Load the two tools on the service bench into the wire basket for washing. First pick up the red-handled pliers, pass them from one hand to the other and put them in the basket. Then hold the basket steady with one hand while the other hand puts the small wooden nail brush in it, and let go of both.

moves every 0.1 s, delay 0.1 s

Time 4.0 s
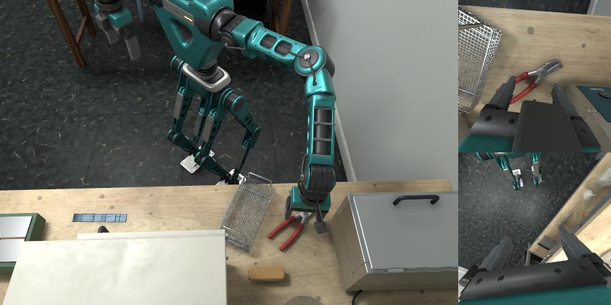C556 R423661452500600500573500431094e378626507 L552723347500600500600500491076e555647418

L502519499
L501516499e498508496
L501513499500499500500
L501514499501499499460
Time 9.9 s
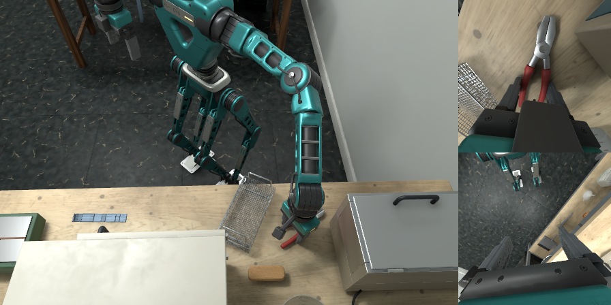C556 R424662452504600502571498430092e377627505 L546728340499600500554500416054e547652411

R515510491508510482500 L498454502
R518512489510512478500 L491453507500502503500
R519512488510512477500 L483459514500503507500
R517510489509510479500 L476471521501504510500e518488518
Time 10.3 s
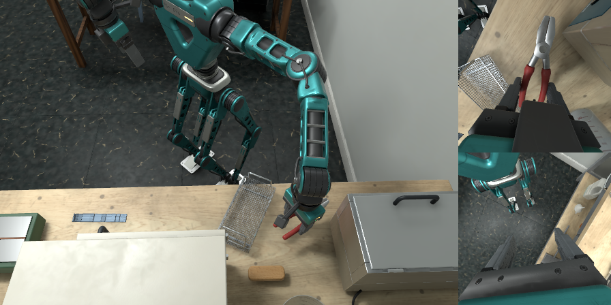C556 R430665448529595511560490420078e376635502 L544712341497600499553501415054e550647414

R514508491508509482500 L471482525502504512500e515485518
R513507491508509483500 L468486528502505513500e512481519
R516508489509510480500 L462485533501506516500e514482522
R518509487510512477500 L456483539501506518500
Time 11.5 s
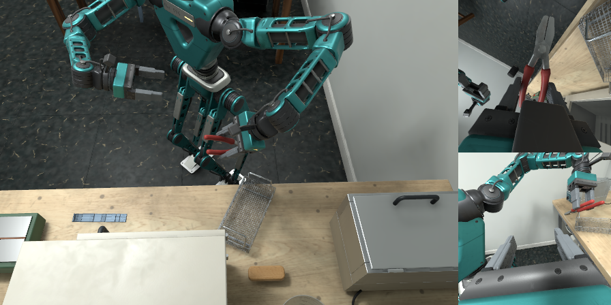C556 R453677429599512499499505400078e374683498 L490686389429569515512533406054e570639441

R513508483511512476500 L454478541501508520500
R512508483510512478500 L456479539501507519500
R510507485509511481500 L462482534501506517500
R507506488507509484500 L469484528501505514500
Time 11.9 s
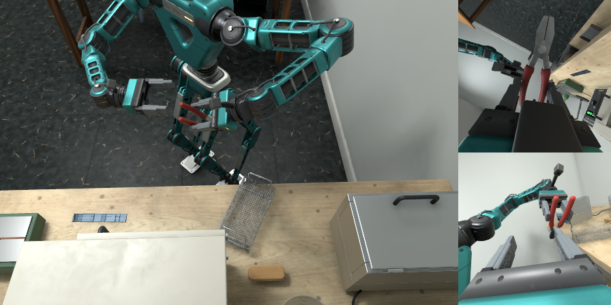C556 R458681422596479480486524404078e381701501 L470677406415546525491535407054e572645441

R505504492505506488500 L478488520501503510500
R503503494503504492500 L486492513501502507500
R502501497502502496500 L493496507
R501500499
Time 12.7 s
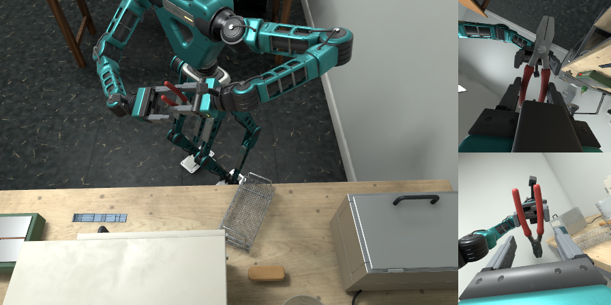C556 R461682418589466470482534408078e386708503 L462673414411534529483534408054e572648439

R516494495500500498500
R516494495500499498500
R514494496
R510496497500500499500
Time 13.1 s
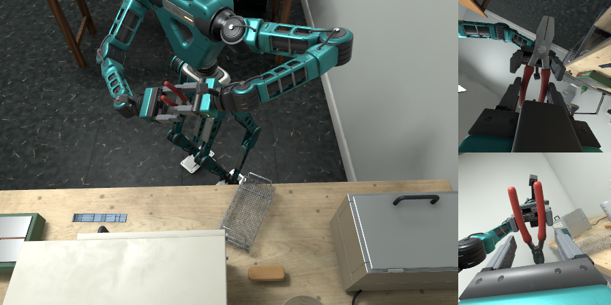C556 R468680416589464471484534407078e391707499 L462673414411534529483534408054e572648439

R505498498
R502499500
R500500500
R500501500500500500460
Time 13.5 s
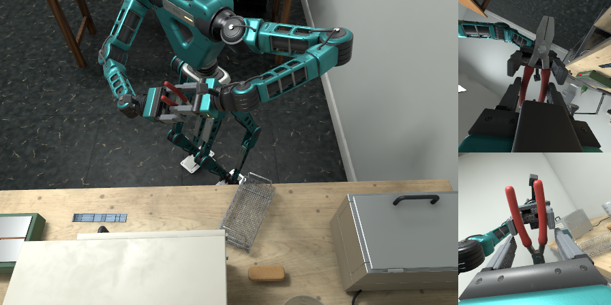C556 R469679415588463471484534407078e392708498 L462673414411534529483534408054e572648439

R500500500500500500460
R500500500500500500460
R500500500500500500460
R500500500500500500460
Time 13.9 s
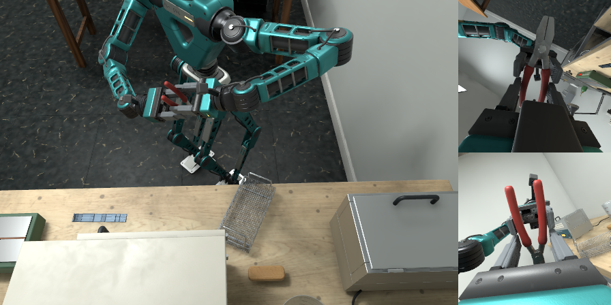C556 R469679415588463471484534407050e392708498 L462673414411534529483534408054e572648439

R500500500500500500460
R500500500500500500490
R500500500500500500490
R500500500500500500490
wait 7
L500500500500500500518
hold
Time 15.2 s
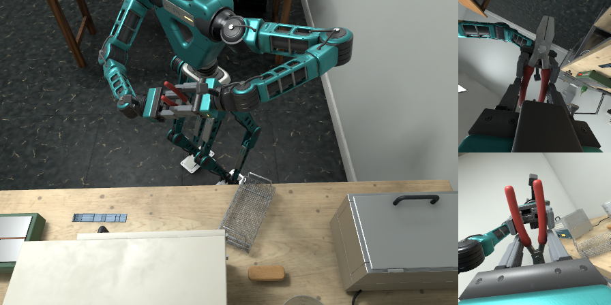C556 R469679415588463471484534407048e392708498 L462673414411534529483534408054e572648439

hold
hold
hold
hold
L504498499
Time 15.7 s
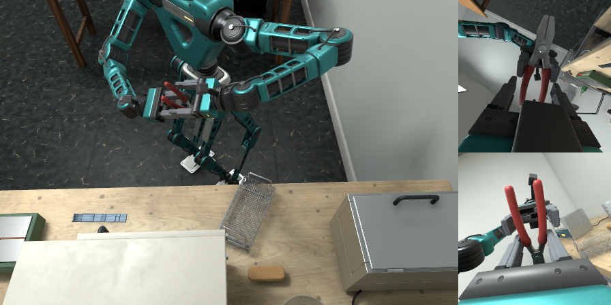C556 R469679415588463471484535408048e392708498 L462673414411534529483534408072e572648439

L513495496
R498499501501500502500 L521495489500500500464
R494499502503500506500 L526497480499501499500
R488500503506500511500 L524505469498501496500
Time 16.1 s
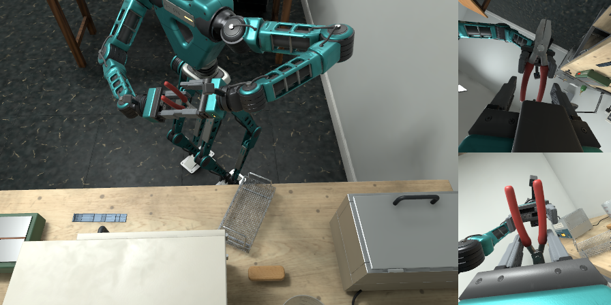C556 R469679415589464471484535408048e391707499 L467671412411534529483534408072e573647442

R482501505510501517500 L516516459497501494500
R477500507512501521500 L509524452495501491500
R474500508514501523500 L506529448493502487500
R472500508514501525500e469426506 L506529449491503483500
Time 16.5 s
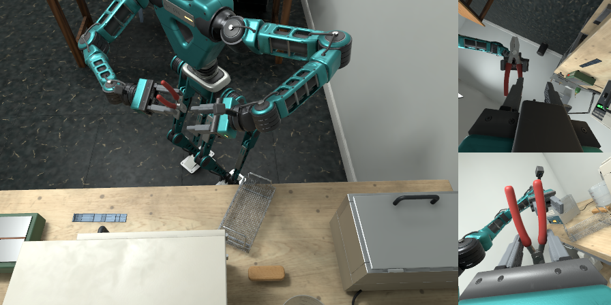C556 R462679418594490467474542413048e376692501 L475677395415543529484531406041e570649435

R471500509514501525500e479425507 L507528451488503479500
R470500509515501525500 L508524457486503476500
R469500510515501525500 L508518465485503475500
R468499510514501525500 L508513472485502474500
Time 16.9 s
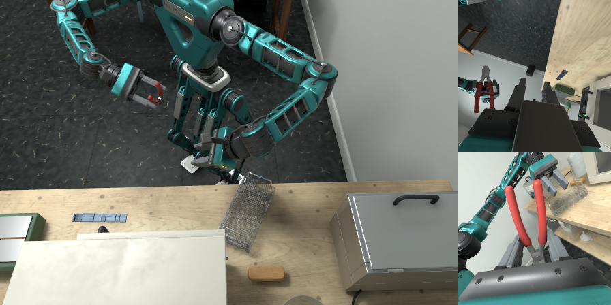C556 R447680422587538469453547425048e366654505 L479690373437574523486518403036e556667416

R469498511514500525500 L507509477485502474500
R469498511514501525500 L507507478485503474500
R468498510514501525500 L507506478485504474500
R467497511515500525500 L507505478485503474500
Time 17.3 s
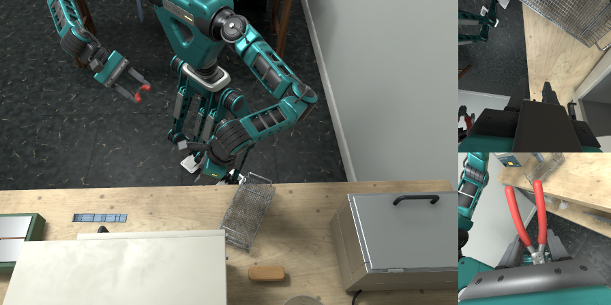C556 R433680427565573480435540436048e372634506 L482694362471595507486503401036e542672408

R467496511515501525500e528469495 L508505478485503474500e477496488
R467496512514501526500e530472493 L508504478486504475500e481491491
R467495512514500525500 L508503478486504475500e482490492
R467495512515500525500 L507503479485504474500e481496493
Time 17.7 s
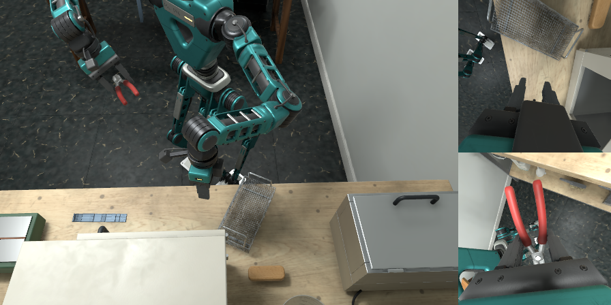C556 R418678432532595498421525445048e384622504 L486697353509599487479489403036e533669403

R468495512515500524500 L507503478485504474500e481500494
R472494510513500522500 L507503479486504476500e484497495
R476495508511500519500 L507504480487503477500e486495496
R481497507508500514500 L508509481489503480500e490495497
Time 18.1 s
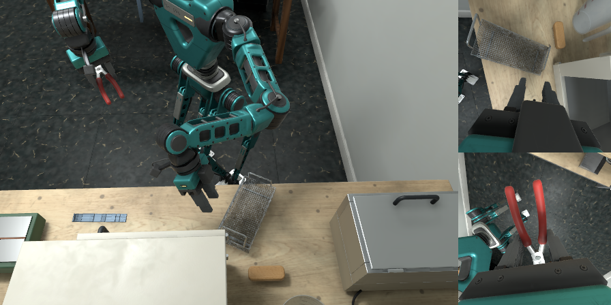C556 R406676436502599516415510449048e392619500 L489698345539586468468480407036e527669401

R487497505506500510500 L508518483492502485500e494501499
R493497503504500506500 L509520487494501491500
L506518493497501496500
L504512497
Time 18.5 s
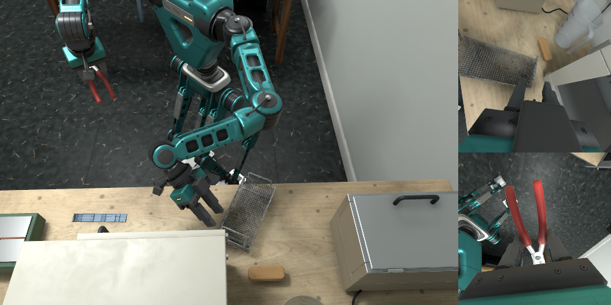C556 R400674438485595526414500450048e397619497 L493705337557569456460476411036e524670400

R500500500 L501505499
L501501500500500500500
hold
hold
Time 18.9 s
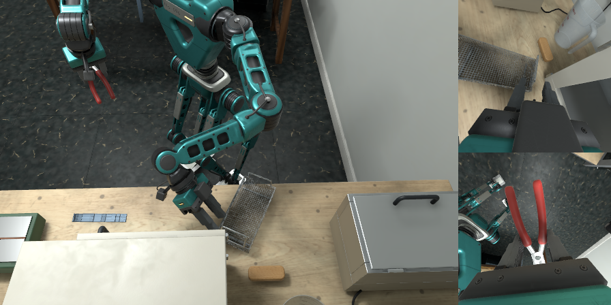C556 R400674438485596526414500450048e397619497 L493707336557569455460476412036e524670401

L505507496
L511514491
L513515490
L510512492
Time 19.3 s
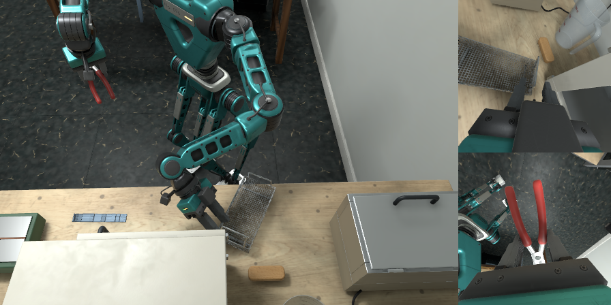C556 R400674438485596526414500450048e397619497 L496711334557569455460476412036e525671401

L505507496
L502502499
hold
L500499500500500500464
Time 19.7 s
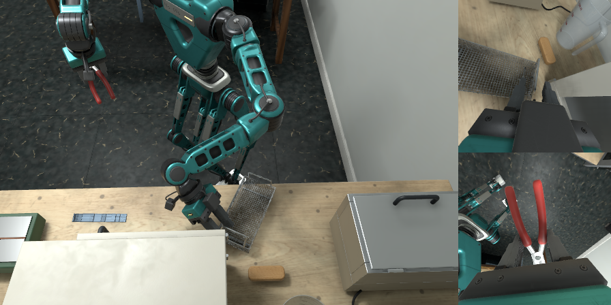C556 R400674438485596526414500450048e397619497 L498714332557569455460476412036e526672401

hold
hold
hold
hold
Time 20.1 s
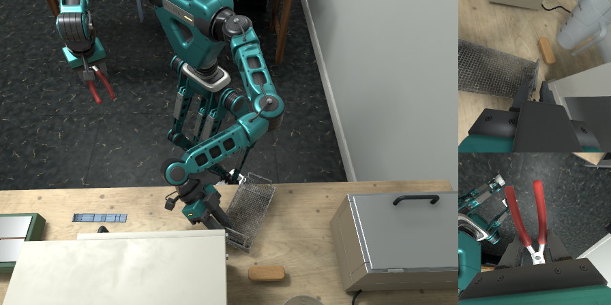C556 R400674438485596526414500450048e397619497 L498714332557569456460476412017e526672401

hold
hold
hold
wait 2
L500490500
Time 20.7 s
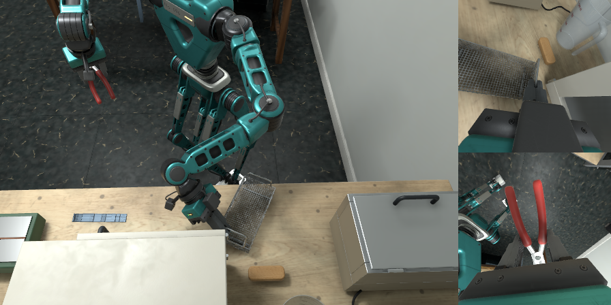C556 R400674438485596526414500450048e397619497 L498714332557569456460476412004e526672401

L500479501
L499468502500501500500
L497464504500502499500
L489470512500506499500
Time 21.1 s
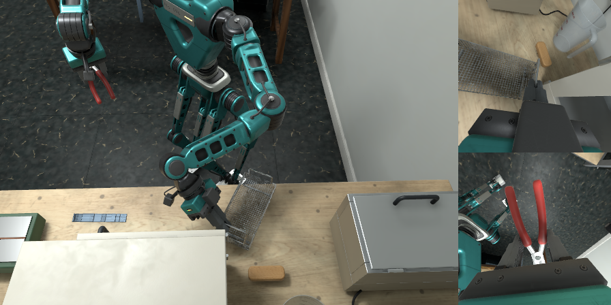C556 R400674438485596526414500450048e397619497 L498704333557569455459476412004e527668401

L481482522501512500500
L471492533501518500500
L464498540500522499500
L460501544500524499500
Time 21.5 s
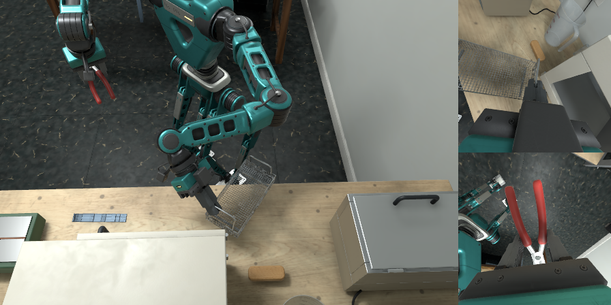C556 R400674438485596526414500450048e397619497 L488697344546569443441476423004e531667402

L459501546501525499500
L459501546501525500500
L459501547501525500500
L458501547501525499500
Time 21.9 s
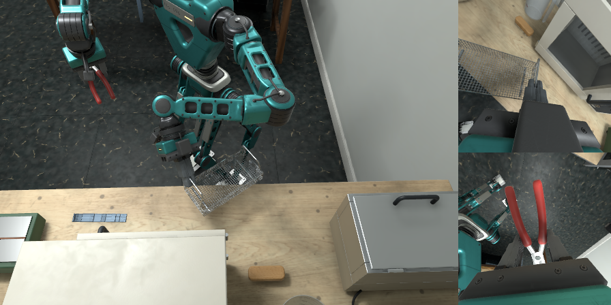C556 R400674438485596526414500450048e397619497 L470697364522568430417476450004e531667402

L458501548500525499500
L458501548500525500500e479499495
L458501548500525500500e475498495
L457501549501525500500
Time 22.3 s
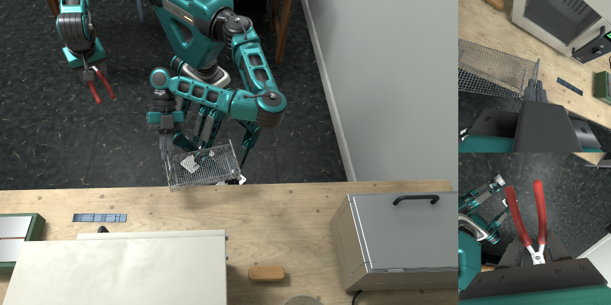C556 R400674438485596526414500450048e397619497 L452697384495568427404476485004e522668400

L458501549501525499500
L459501549500525499500
L459500550500525500500
L459500550500525500500
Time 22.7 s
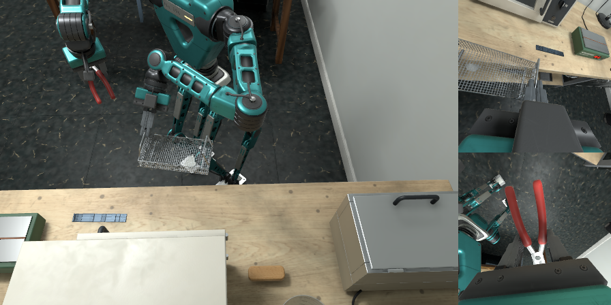C556 R400674438485596526414500450048e397619497 L433698406468569435405477521004e508668398

L459500550500525500500
L460500551500525500500
L460500551500525500500
L461500550500525500500
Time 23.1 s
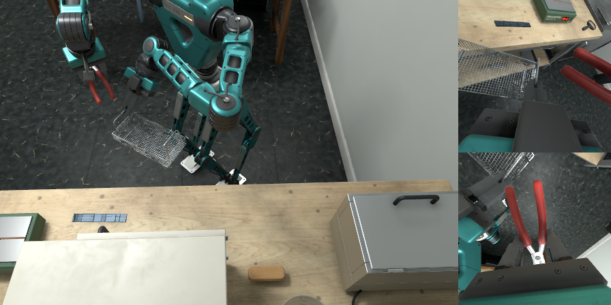C556 R400674438485596526414500450048e397619497 L417698425449569449417476551004e495669399

L463500549499524500500
L468500543499520500500
L474500535500517500500
L482500524500512500500
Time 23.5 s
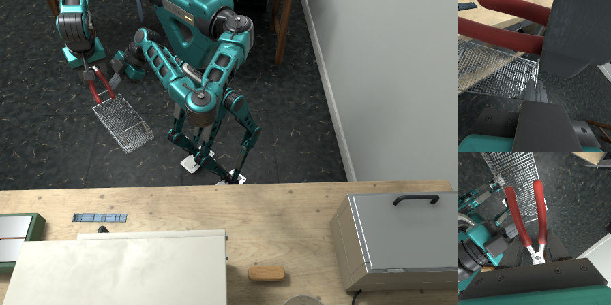C556 R400674438485596526414500450048e397619497 L401698446434569469440477576004e480669404

L488500515500508500500
L494500508
hold
L501499499499500500500
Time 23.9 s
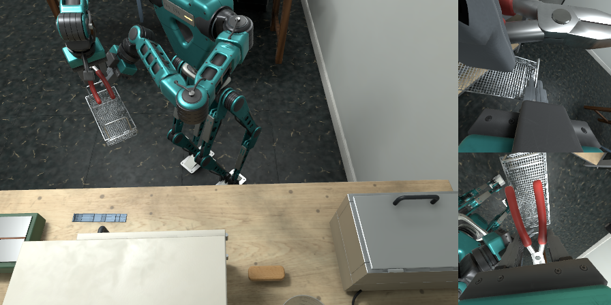C556 R400674438485596526414500450048e397619497 L395698454431569479451476584004e475669406

L501499499
R500501500
R501508498
R503517496
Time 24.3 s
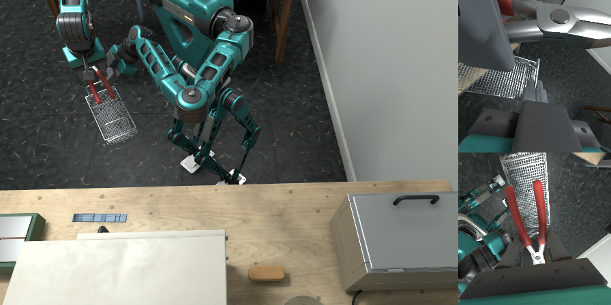C556 R400675438485596525414500450048e397619497 L395698454431569479451476584004e475669406

R505525493
R505529492
R505531492500500500500
R505531492e497522488
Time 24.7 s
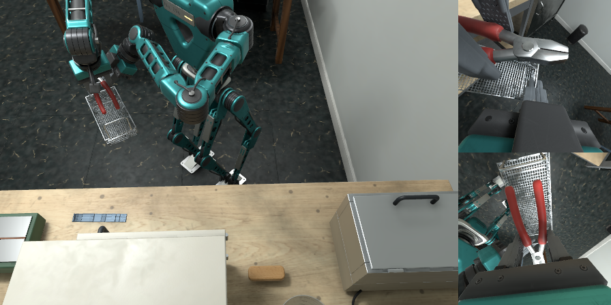C556 R402687435485595526414500450048e397625493 L395698454431569479451476584004e475669406

R505531491
R504530492499500499500
R503527495496500497500e489513498
R502524499493500495500e478510506
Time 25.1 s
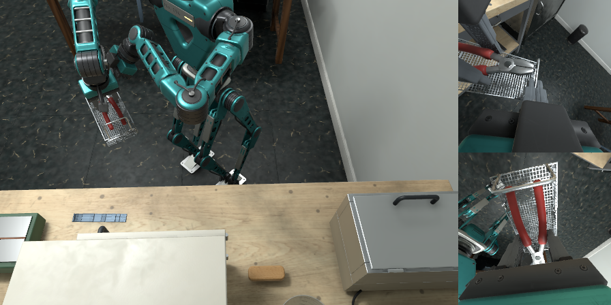C556 R404700432486596525414501450048e395634489 L396698454431569479451476584004e475669406

R500520500491500494500e476505511
R500517500490500495500e479502511
R501514500491500495500e481501512
R500512501491500495500e484499511
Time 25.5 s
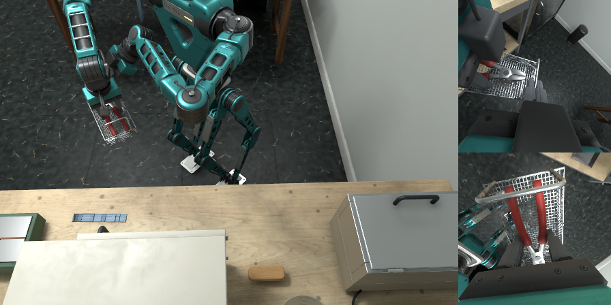C556 R404709432493599514414501450048e387635492 L395698454431569479451476584004e475669406

R500510501492500496500e486500510
R500508500494500497510e489502508
R500505500497500498508e494502504
Re498500501
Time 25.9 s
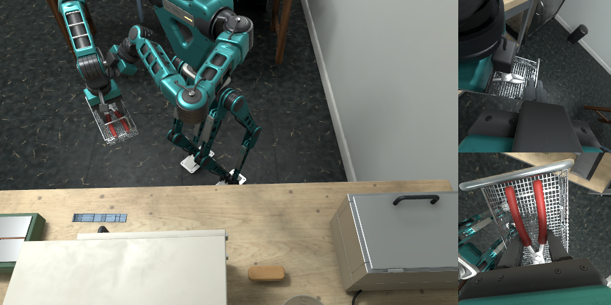C556 R404714432500600502414500450053e381636497 L396698454431569479451476584004e475669406

hold
R500499500
R500492500
R500483500
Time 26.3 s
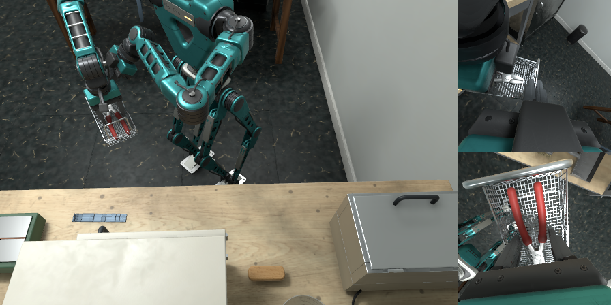C556 R404714432500600501414500450056e380636497 L395698454430569479451476584004e475669405

R500475500
R501470500
R500465500 L500499500
R500462500
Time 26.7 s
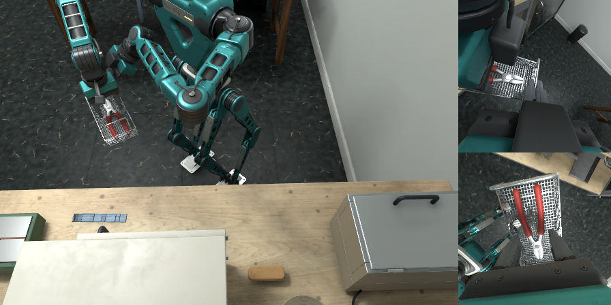C556 R404702432500600501414500449056e381630500 L395698454430569479451476584004e475669405

R500464500
R500469500
R501477500
R501485500
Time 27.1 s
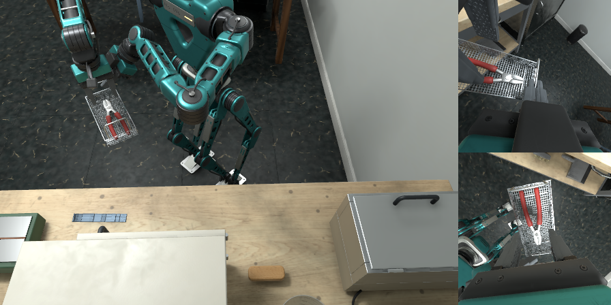C556 R404688432500600501414501450056e383626501 L395698454430569479451476584004e475669405

hold
R500498500
hold
hold
L507499493498496500500
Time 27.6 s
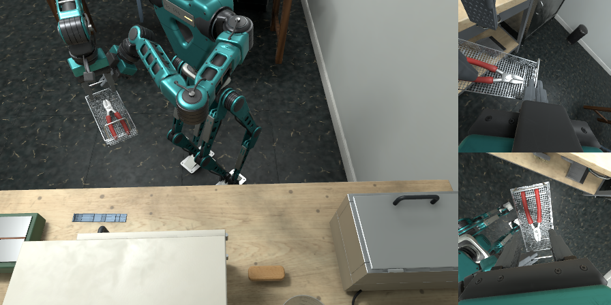C556 R404684431500600502414501449056e384625501 L395698454430569479451476584004e475669405

L515500485498492500500
L525501474499487499500
L532501466499482499500
L535501459499479500500
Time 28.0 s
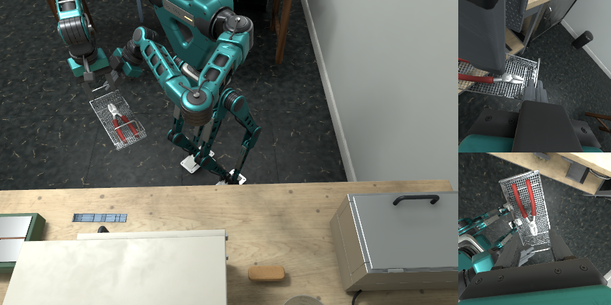C556 R404684431500600501414501449056e384625501 L403699446435569469439476575004e483669403

L536502454498479500500
L536503450498479499500
L534503449499480498500
R500500500 L530502448499481499500
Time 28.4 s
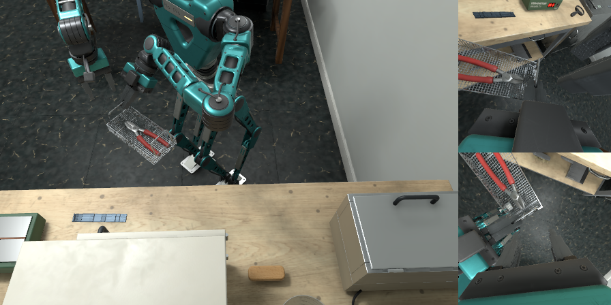C556 R404684431500600501414501449056e384625501 L419700425448569450418476552004e500670399

L526501446499482499500
L523502445499483499500
L521502445499485499500
L520501445498486499500
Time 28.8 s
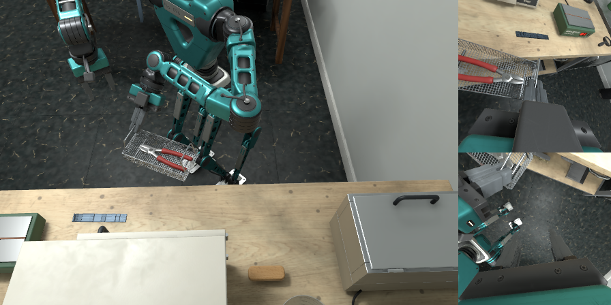C556 R404684431500600501414501449056e384625501 L430701402463569438407476529004e516669399

L518501445498486498500
L517501448499486498500
L515502452500488499500
L512505462499491499500
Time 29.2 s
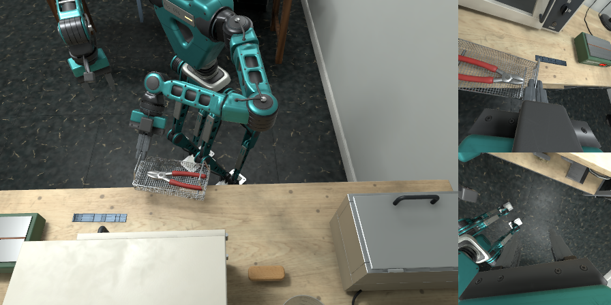C556 R404684431500600501414501449056e384625501 L437702381475569432403477512004e522669400

L509510473499493499500
L505515485499495498500
L503519493
L501518498
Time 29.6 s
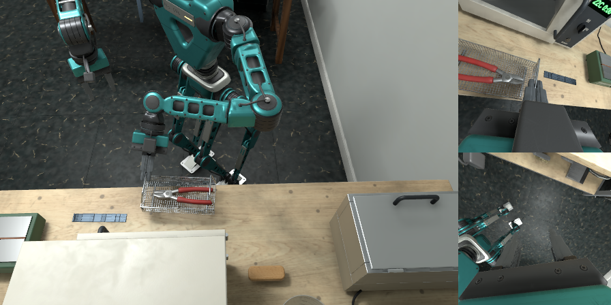C556 R404684431500600502414501449056e384625501 L441707367483569430403477500004e524671401

L500515499500500499528
L500508500
L500501501500500499500
hold
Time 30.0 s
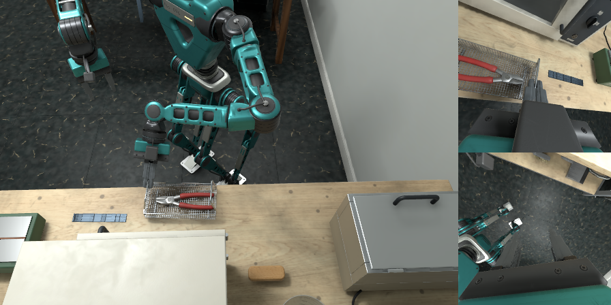C556 R404684431500600501414501449056e384625501 L441713367484569429403477500004e524673401

L500500501
hold
hold
hold
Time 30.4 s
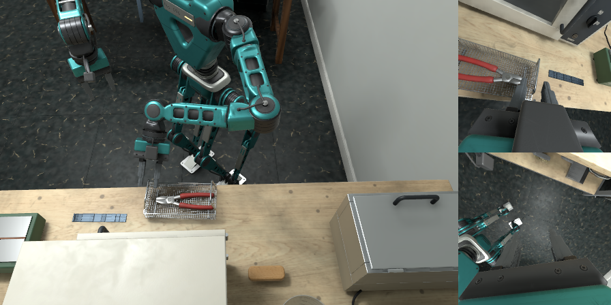C556 R404684431500600501414501449056e384625501 L441713367484569429402478500032e524673401

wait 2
R503502496498500499480 L501493507
R506505492495501498500 L504485514500500500521
R508507489491501497500e498499503 L508478517500499501500
R510509485488500497500 L512476515501497502500
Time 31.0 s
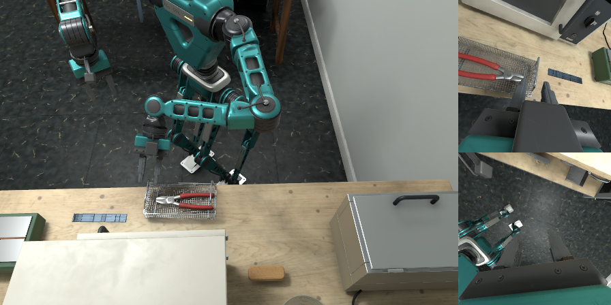C556 R406686429502600496413500450043e383625502 L443709371484569429402478500034e525671401

R514511481485500496500 L521479501503493504500
R517514477482501496500 L530484486505488507500
R518515475481501495500 L539486474506484510500
R518515475481501495500 L546485468507482512500
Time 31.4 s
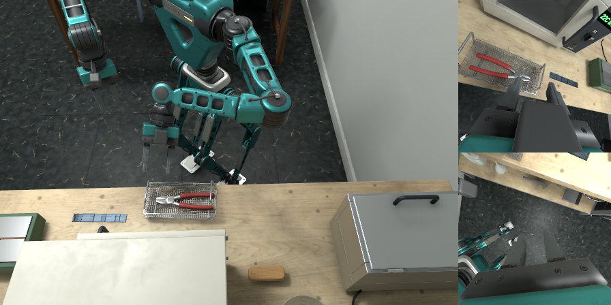C556 R411690422506597476413494451036e381626503 L451701371487571431405472489053e532669403

R518514474480501495500 L549486466508481513500
R518514474480501495500 L549489466508481512500
R518513475480501494500 L549493466507480512500
R518513476480501495500 L548496466507481512500
